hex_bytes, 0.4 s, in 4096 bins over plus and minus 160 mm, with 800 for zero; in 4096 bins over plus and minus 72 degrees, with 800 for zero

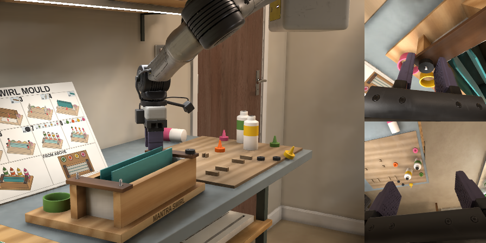R 134 -128 1981, 0 100 0, 52 0 85, 94. L -74 267 1260, 0 100 -1, 23 -1 -97, 36. Base. Camera 388, 0 16 99, 100 0 0

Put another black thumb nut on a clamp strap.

80080080080080080000080D801773800800800946800800800
